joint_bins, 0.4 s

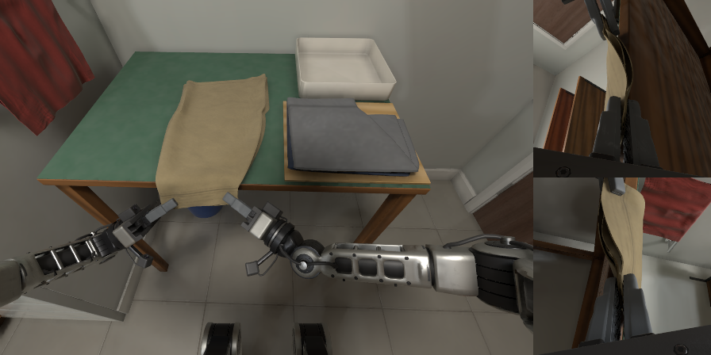R joints 34 26 -93 92 -93 -35 17, 399 81 767, 62 78 4, -37 25 90, 5. L joints 27 41 -79 47 23 90 -108, 406 222 739, 38 -85 37, 78 8 -63, 5. Torso joints 354. Base. Head 0 53. Camera 114 0 1219, 61 0 -79, 0 -100 0

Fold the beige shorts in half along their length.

126 128 130 131 133 129 127 0 127 135 127 141 129 119 133 10 128 128 128 128 128 128
